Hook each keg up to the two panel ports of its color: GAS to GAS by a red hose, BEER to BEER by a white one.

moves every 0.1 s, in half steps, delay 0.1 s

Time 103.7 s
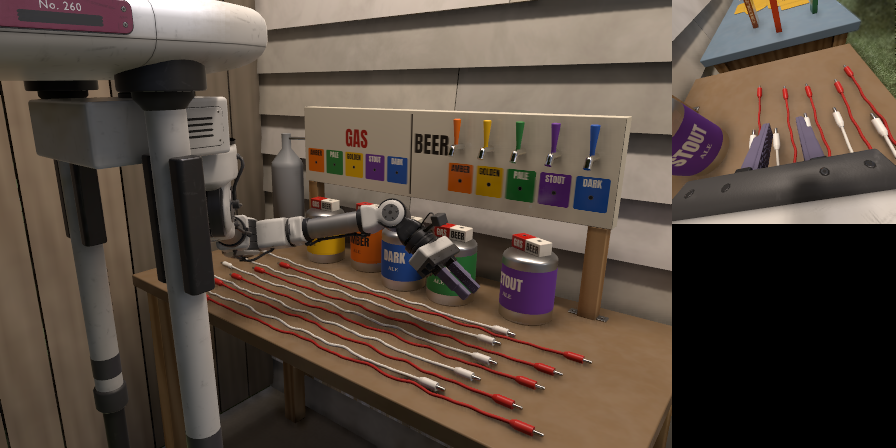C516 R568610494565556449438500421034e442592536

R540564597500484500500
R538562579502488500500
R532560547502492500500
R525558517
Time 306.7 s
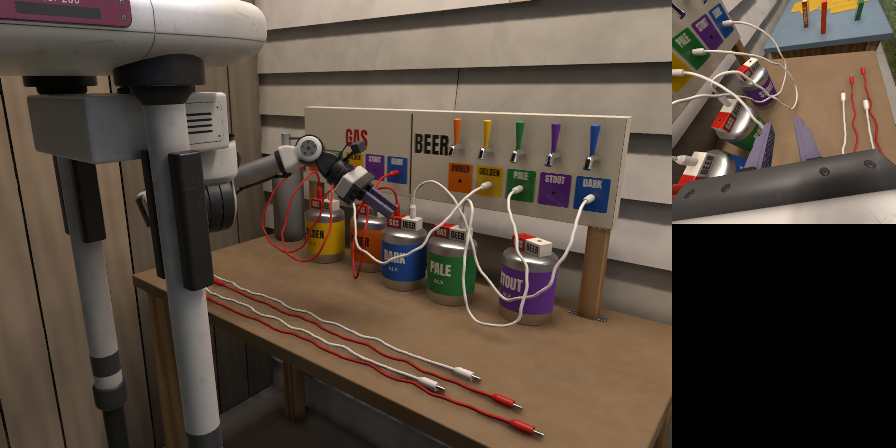C516 R531576523578556472463506407028e400571532

R539548383495526503500
R538550385498524502500
R538552385498522502500
R540554388498520502500
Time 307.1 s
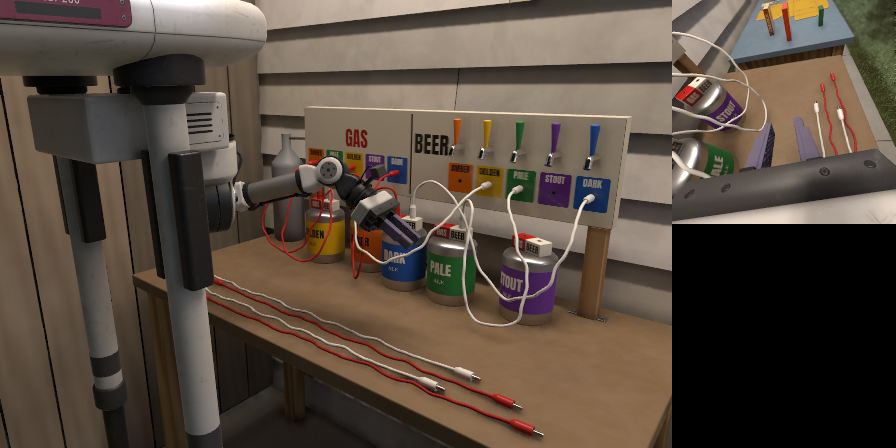C516 R539586498570556456446503416028e411575536

R539558391498518502500
R540564396498514502500
R542568400500510502500
R543572404e582542497
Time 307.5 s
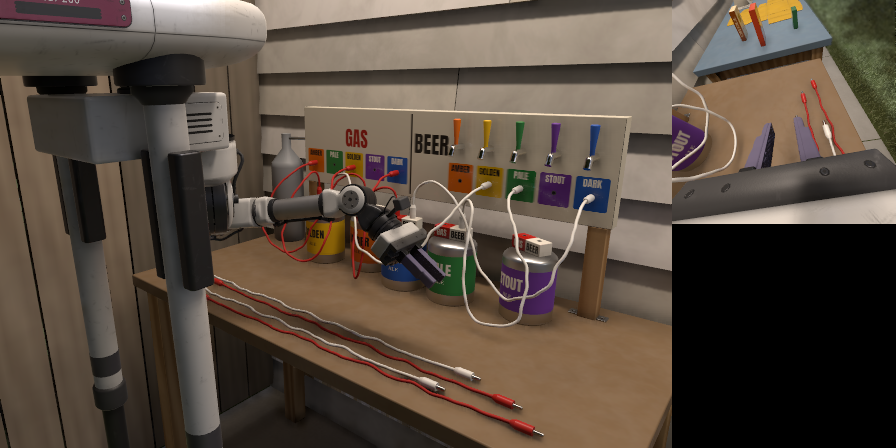C516 R547598475563556446435500424028e428580539

R541576412500502500500e576554486
R537574422e567556478
R533570435e554554474
R528566450
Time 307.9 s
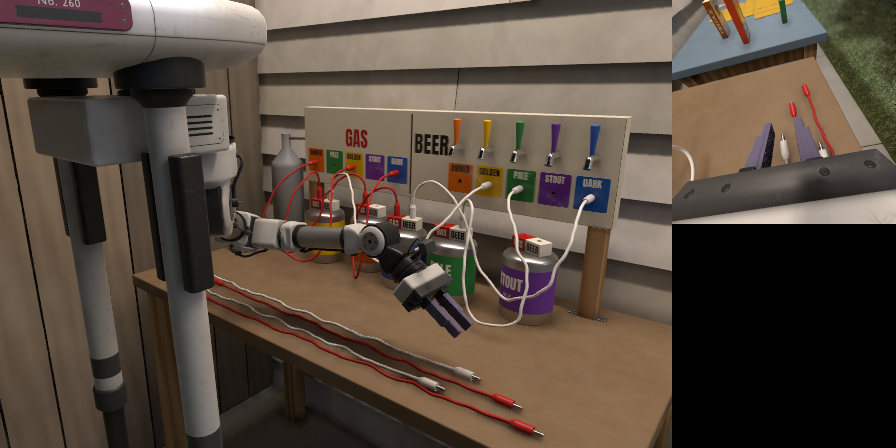C516 R556613456562556444433500426028e444590537

R522560468
R516550483
R510536490
R505522493
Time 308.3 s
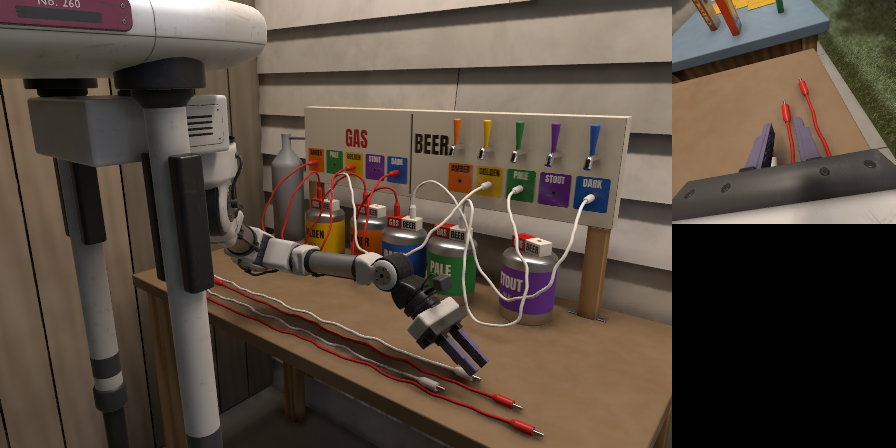C516 R561626449562556444433500425028e450598532

hold
hold
hold
hold
hold
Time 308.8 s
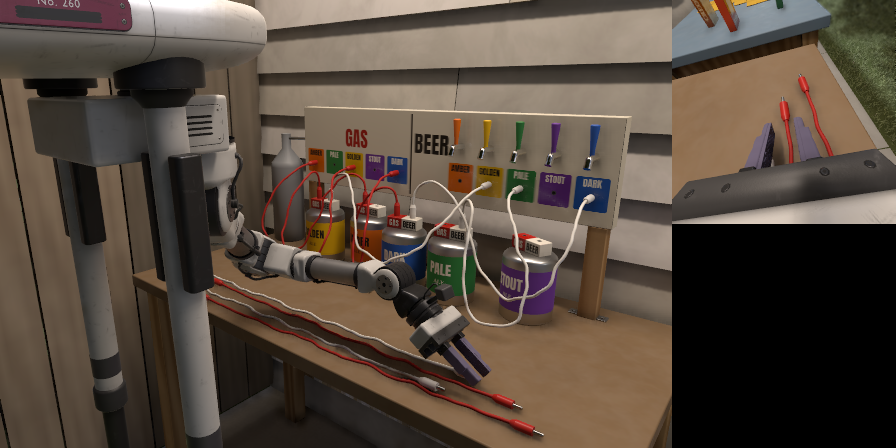C516 R562628448562556445433500425028e451600531

R515508485
R530518471502502500500
R535522466
R532522472
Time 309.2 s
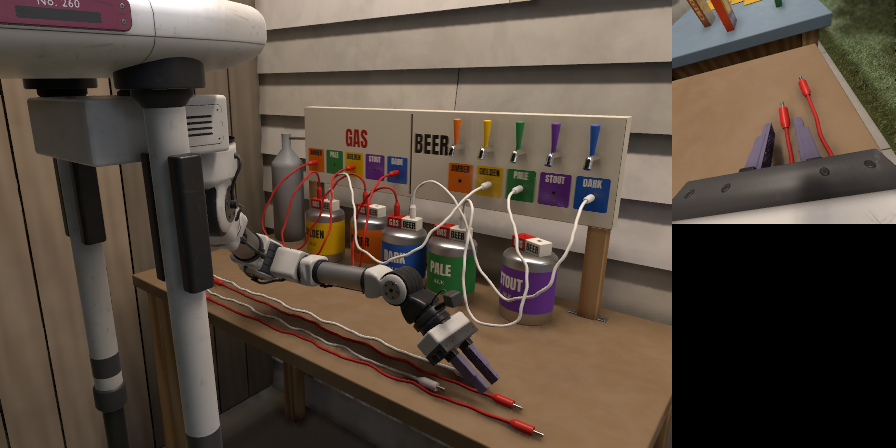C516 R566631444561556444433500426028e455602529

R525524476
R518526483
R508518491
hold
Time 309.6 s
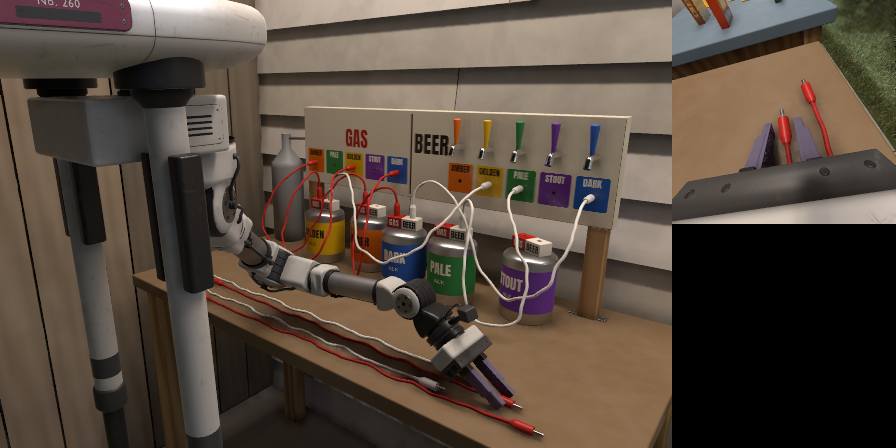C516 R570635440562556444433500426028e461605525

R503510496500500500472
hold
hold
hold
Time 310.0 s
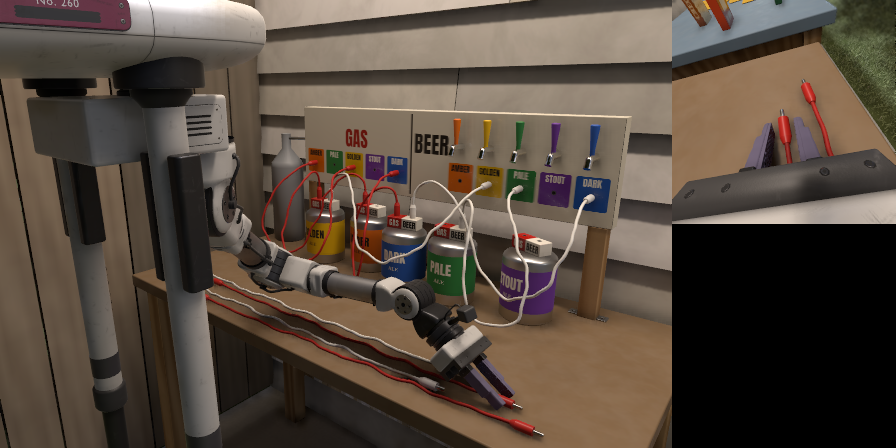C516 R570635440562555444433500426028e461606525

hold
R504510501502500502500
hold
hold
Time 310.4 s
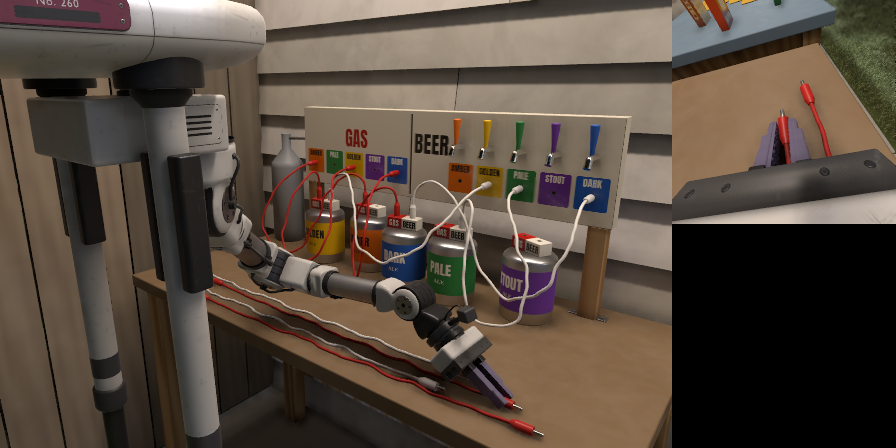C516 R570635439562555444433500426014e461606525

R497484507
R489454516505502505500
R477418526512512510500
R466400538523524519500
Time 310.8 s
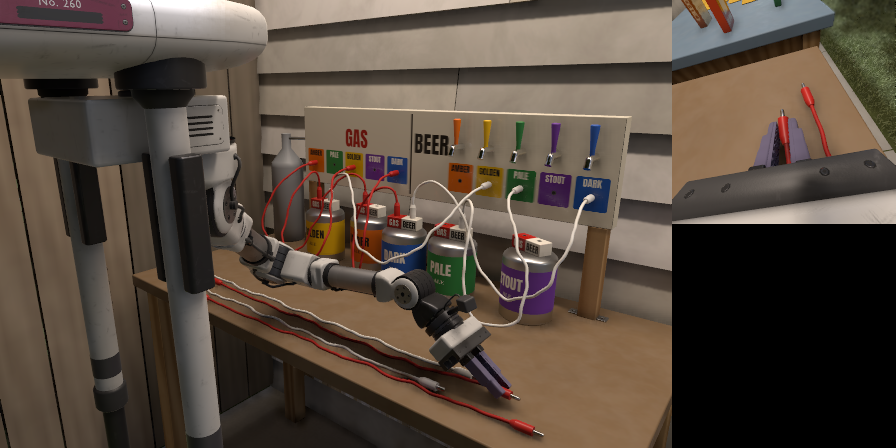C516 R568629441559558444432500427014e461603527

R460394551534534525500
R458394561541542528500
R467398577544546527500
R477404589543546522500
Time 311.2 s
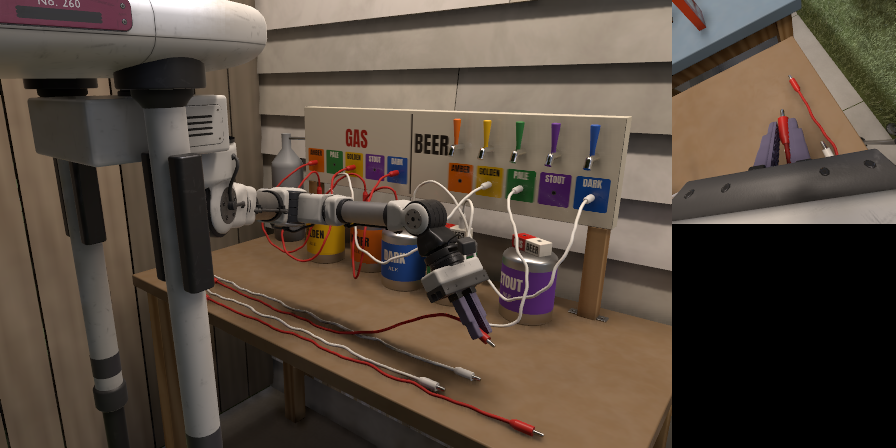C516 R560608453534580451415504447014e470573538

R487410599539544518500
R492412604538542515500
R497416609539542511500
R501418612539542508500
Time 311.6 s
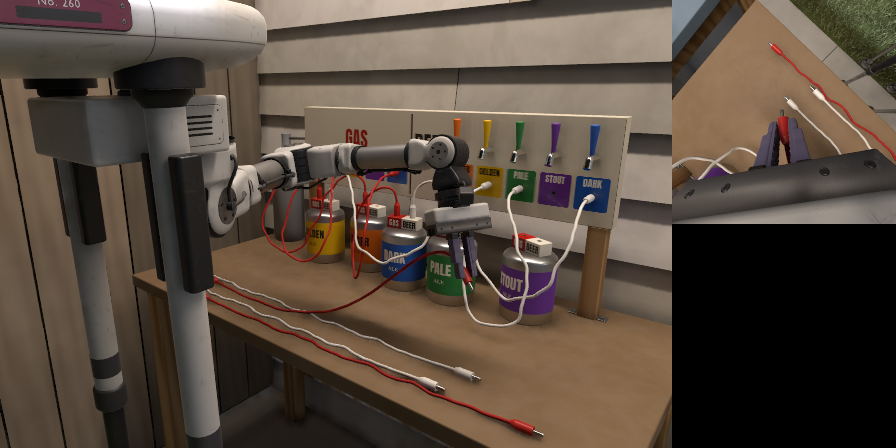C516 R557590474511595470403504477014e475549539

R504420615540540506500
R506422617540540504500
R510422620539540499500
R512424620537540497500
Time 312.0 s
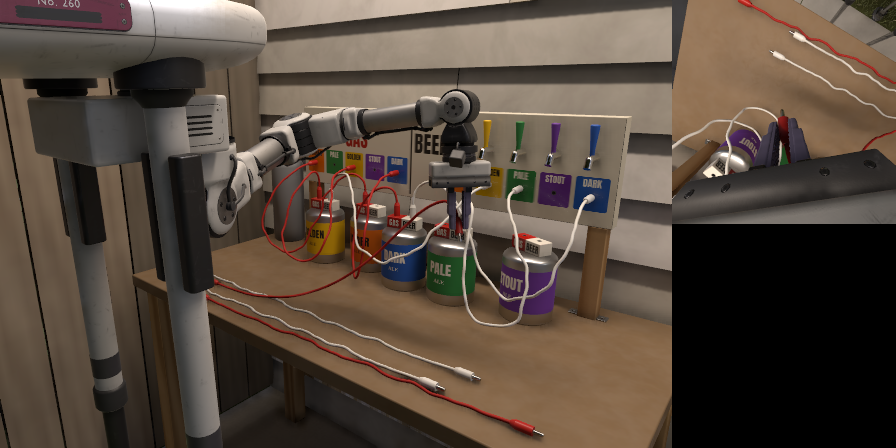C516 R558573497503600495400503507014e477533536

R511426622538542493500
R513430625538544491500
R512434627539544487500
R514444629540546483500
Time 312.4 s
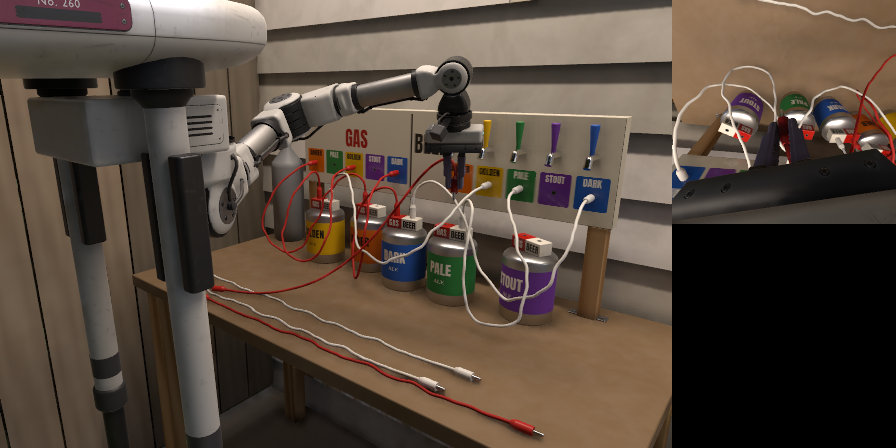C516 R561558523510597520408502538014e472523535

R512472631538550481500
R509506622534550480500
R502548594524542482500
R499576561515532487500e443570530
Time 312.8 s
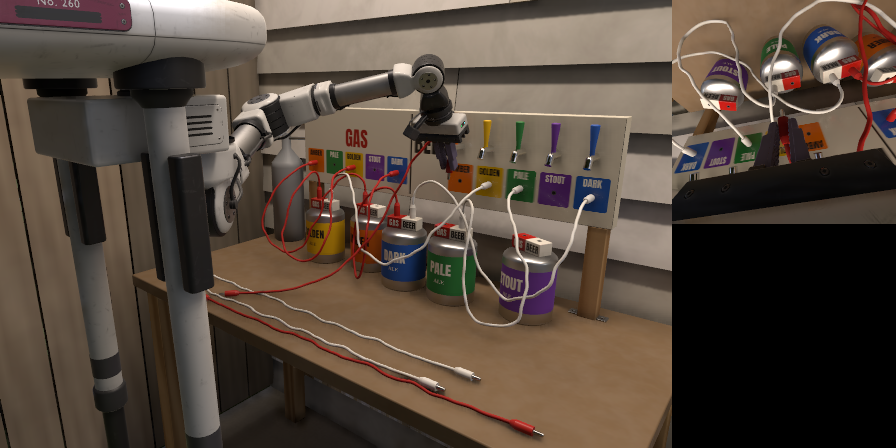C516 R564554548533587536426500568014e460523539

R499582538510522492500
R503574529505514495500
R506566522
R510560514500504498500
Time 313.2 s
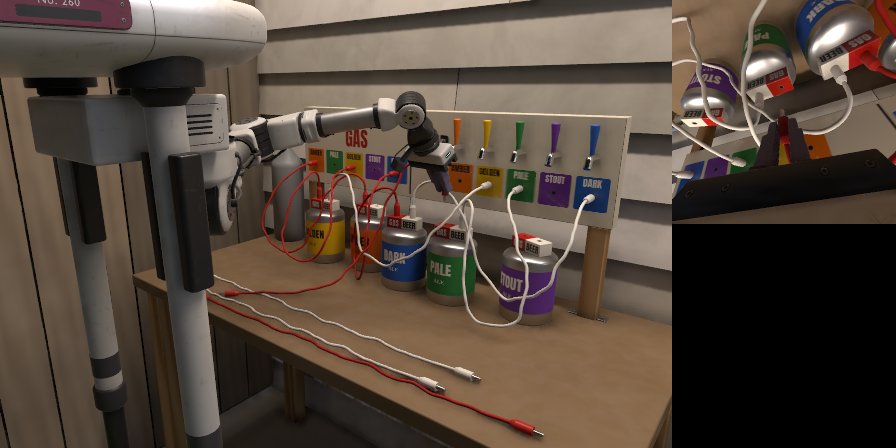C516 R564570556543583535437500578014e451535543

R510548510
R507534507502500500500
R506516503
hold
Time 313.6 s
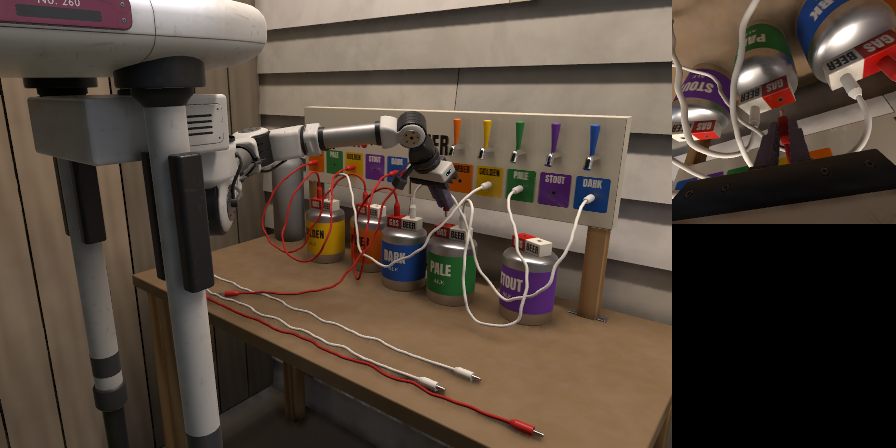C516 R566579558544583535438500578014e451541544

R500500500
hold
hold
hold
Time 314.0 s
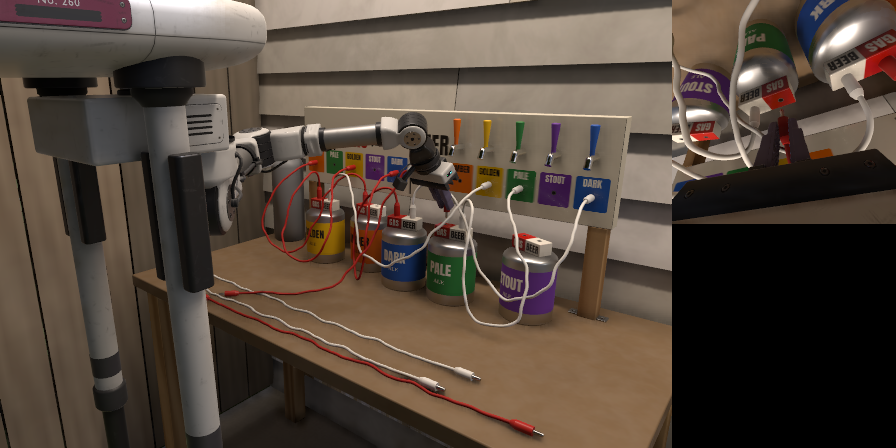C516 R566580558544583535438500578014e451541544

hold
R494512497
R491522496
R498528502
R505526505
R506522503
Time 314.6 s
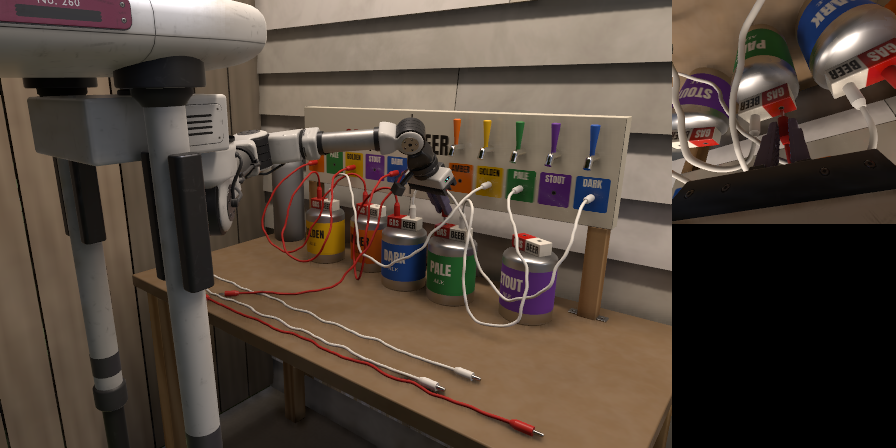C516 R565583558544583535438500578014e450543544

R500518500
R500518500
R500518500
hold
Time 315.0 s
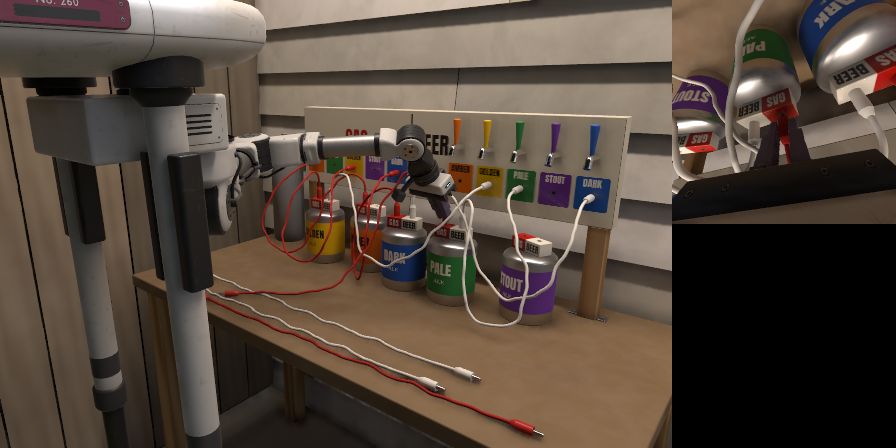C516 R565586558544582535438500578013e450544545

hold
R500526500497500504500
R500540500
R502548502495500505500
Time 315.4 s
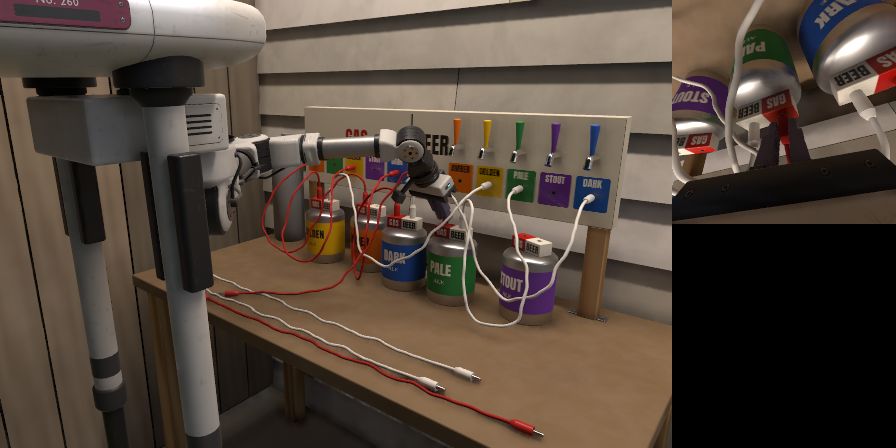C516 R565587558544582536438500578013e450545545

R502548502e510526500
R502550502
R502548502
R500532500495500507500
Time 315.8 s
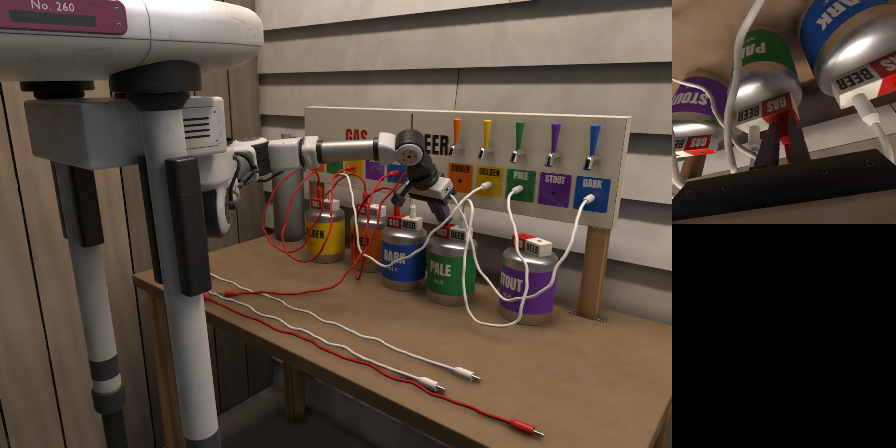C516 R565588558545582536438500578013e450547545

R500516500497500506500
R500506500
R500500500
R500498500
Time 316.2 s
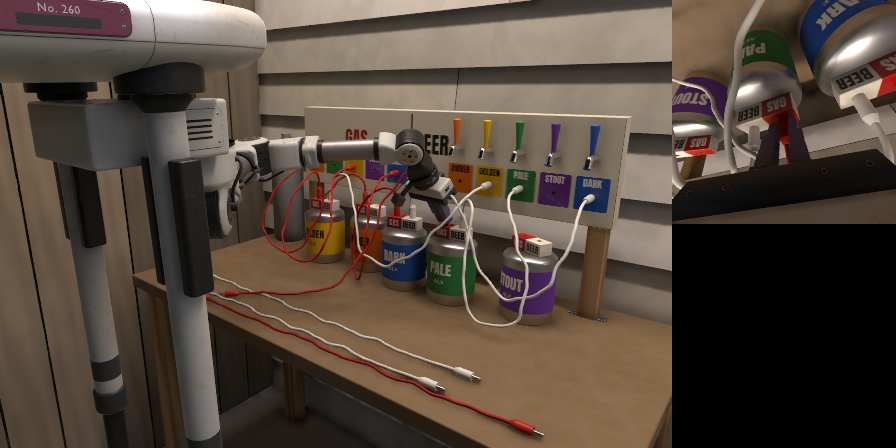C516 R565588558545582536438500578013e450546545

hold
hold
hold
R500494500
R500492500
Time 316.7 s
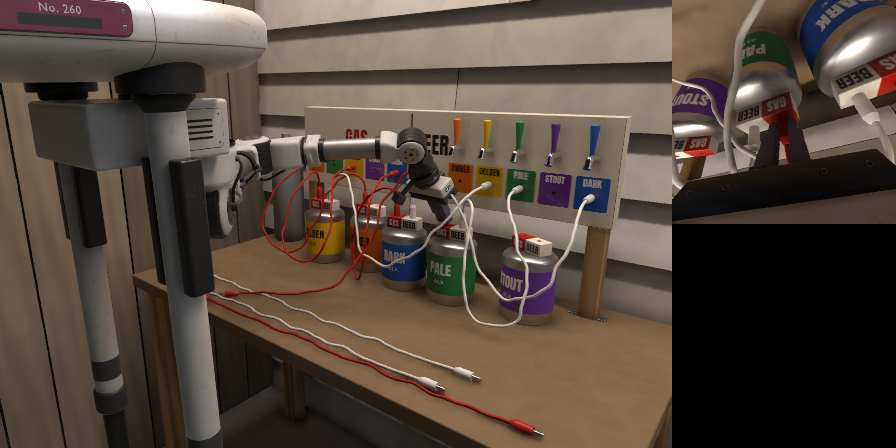C516 R565588558544583535438500578013e451545544

hold
hold
R498492500500500498515
hold
hold
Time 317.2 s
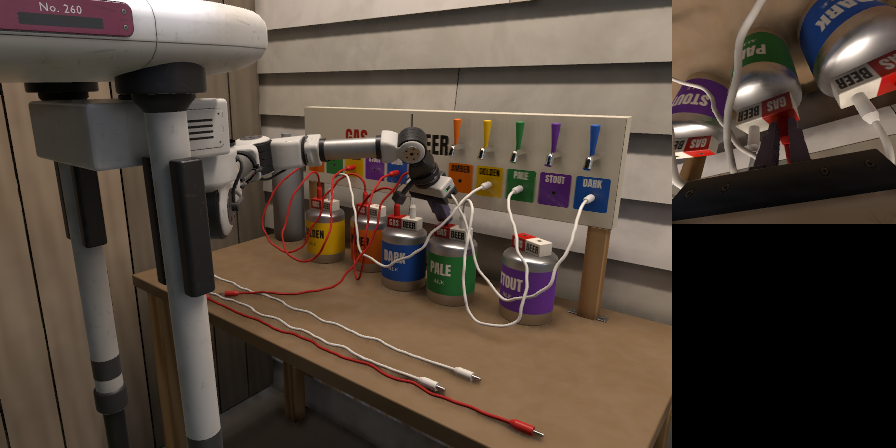C516 R565588558543583534438500578013e451545544

hold
R498500498
hold
R496490497
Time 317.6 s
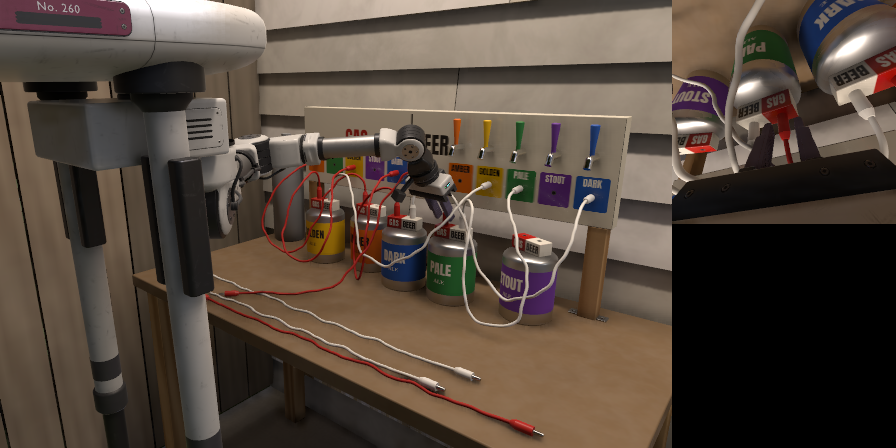C516 R565586558544583535438500578028e450545544

R489462492
R476434485498492502500
R457414480495476505500
R441420477490458508500
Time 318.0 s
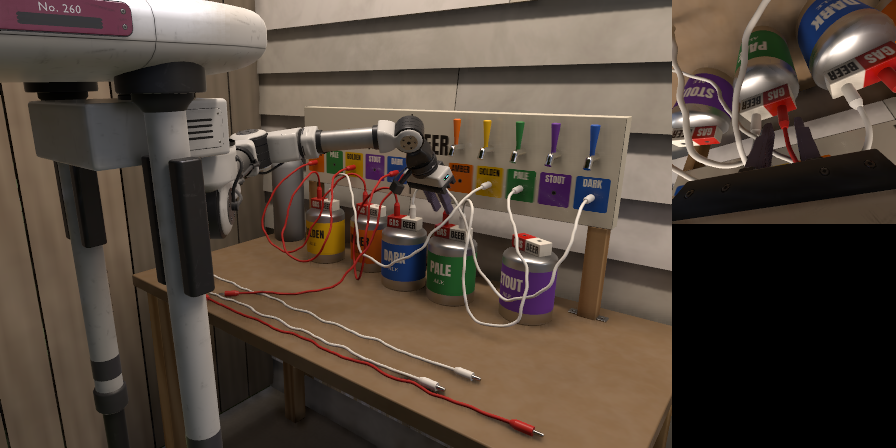C516 R563579556543583535436500577028e449541544

R431442477486440510500
R428468480484430509500
R428482480482428509500e508472491
R431486479480426506500
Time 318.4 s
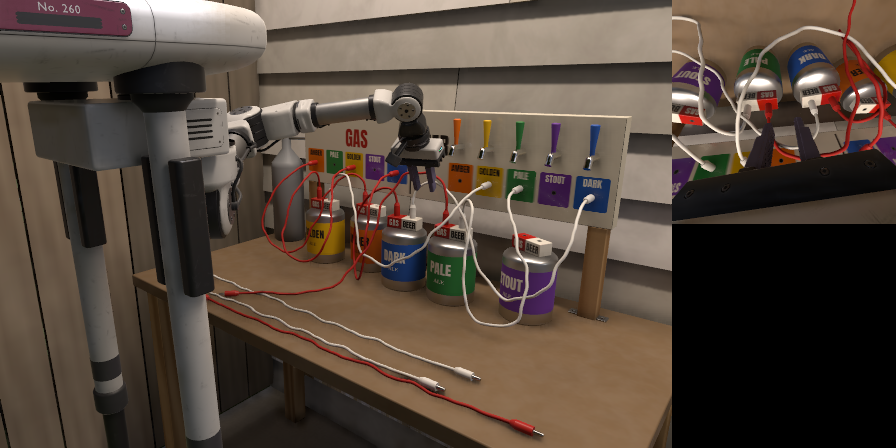C516 R549567552523588541412501547028e448528542

R433488479479426504500
R434490481478426500500
R436492484478426498500
R441494487480428496500e469472492
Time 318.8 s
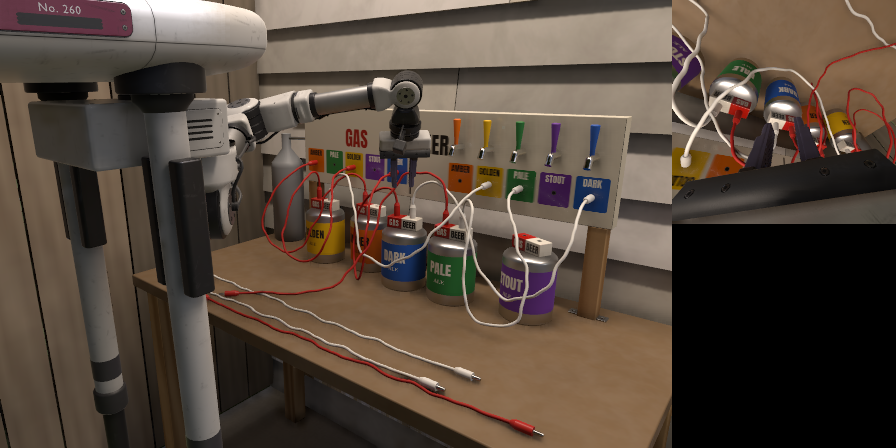C516 R535564548501594533400502495028e447525541

R445498487481428492500e461470491
R449502490483428491500
R450506495484428489500
R456508498485428485500
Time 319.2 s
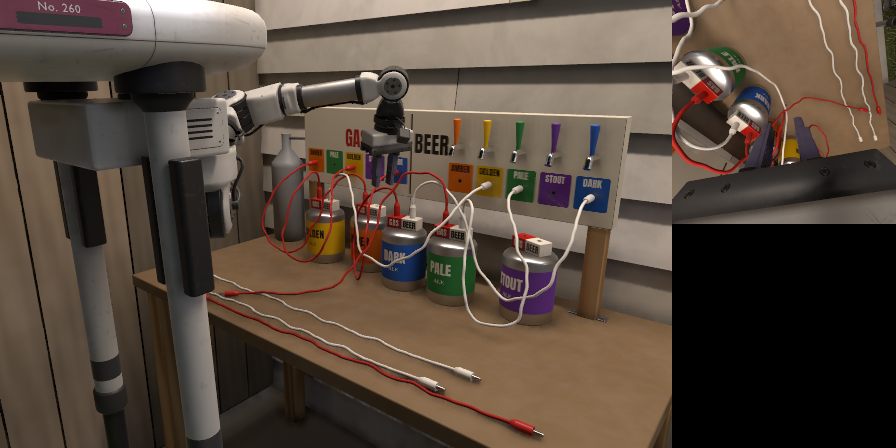C516 R523563545492598518416503445028e439521539

R457508500487426483500
R459510502489426482500
R460512507493428482500
R462512509496428481500
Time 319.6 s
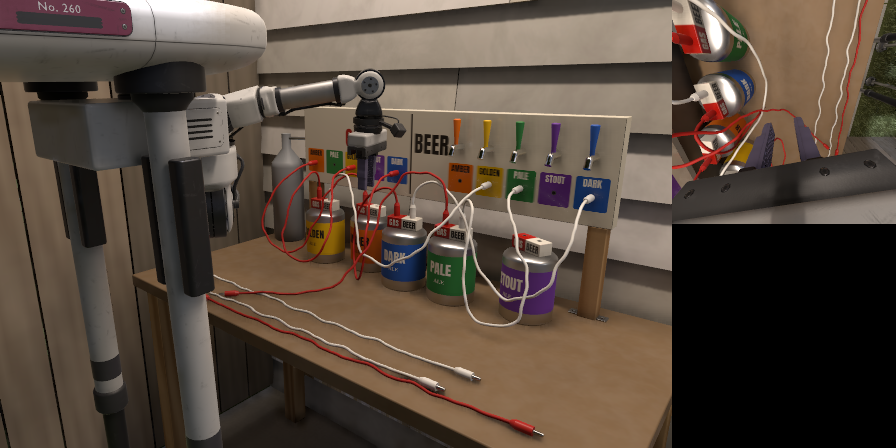C516 R514565545498600505457504410028e427523539

R464514509498428479500e431520487
R463516513500428480500e432524485
R462518517504428480500e435516479
R464518520506428481500
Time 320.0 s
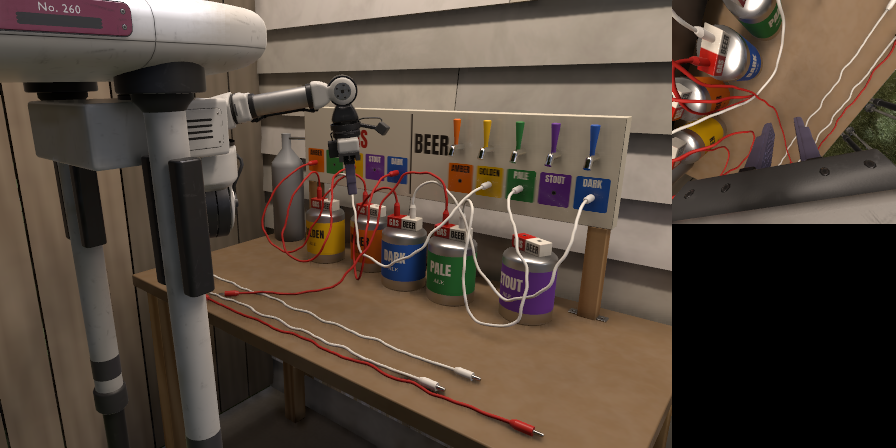C516 R506568547511599506508505400028e412526536

R464518520507428483500
R464518520511428484500
R461520521513428486500
R459522521515428487500
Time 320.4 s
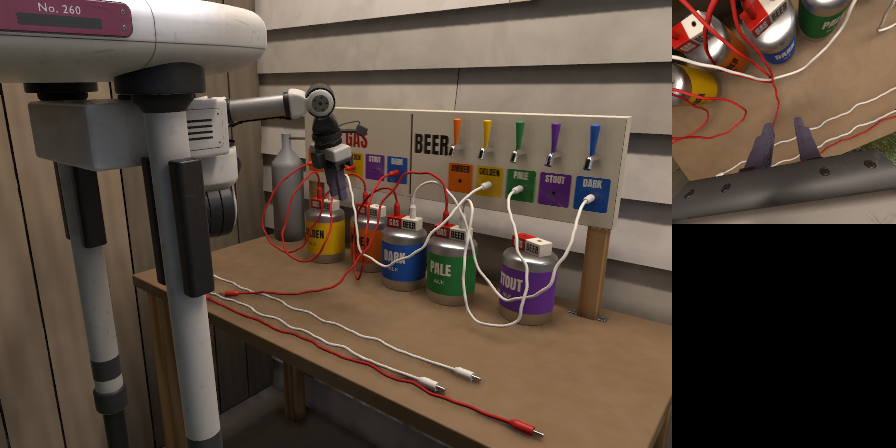C516 R498572551517597519558506419028e400526530

R457522522516426489500
R457524522520426492500e488486488
R455526522520428494500e500496498
R453528520521428498500e510512512
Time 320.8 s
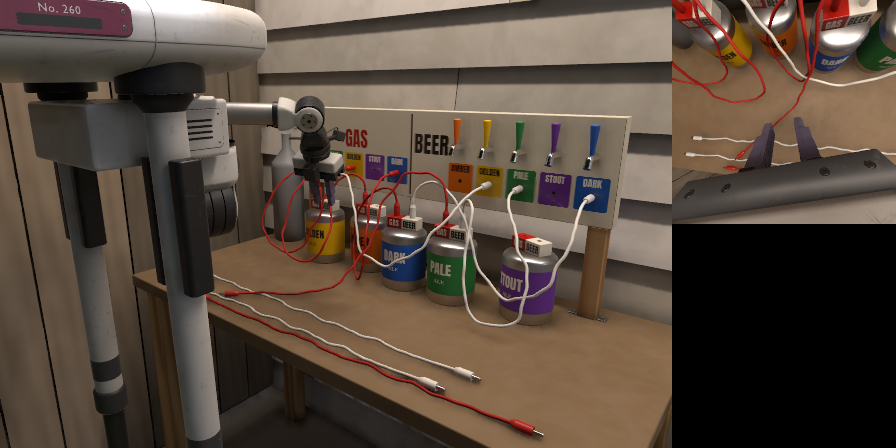C516 R489577555510592539592507460028e394522525

R450530517520426500500e519518520
R448532515520426502500e528510522
R446534514519428506500
R447538512519428508500e549480520
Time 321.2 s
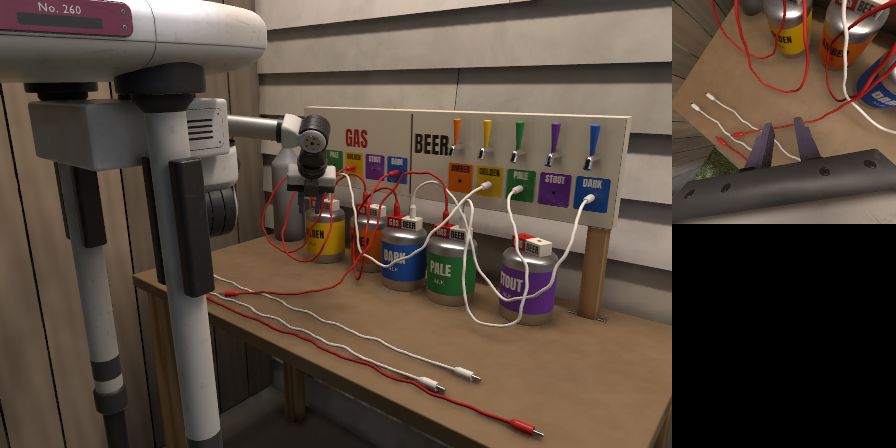C516 R479583559487585551599507513028e397525528

R445540510519426510500e553482520
R442544505518426514500e552504526
R442550503515428515500e547522529
R441558501513428517500e554506525
